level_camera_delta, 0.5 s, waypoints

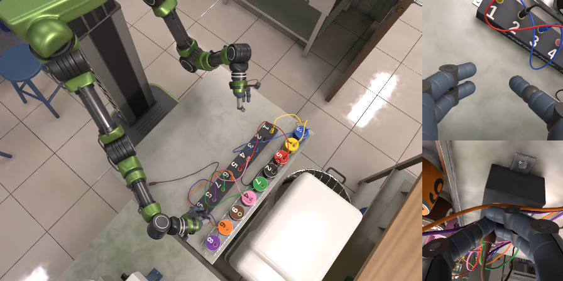R -23 1295 136, 43 79 43, -87 24 43, 0, tips 0 -5 143, 12 1 144, -12 9 145. L 153 1186 589, 26 93 -25, -27 -18 -95, 36, tips 0 27 145, 12 -26 147, -12 -26 147. Base. Camera 1369, 1 94 33, 100 -1 0

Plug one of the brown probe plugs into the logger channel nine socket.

R498500501500500500517t500486503i500516502m500508501 L500500500500500500501i500500500m500500500 B500500500
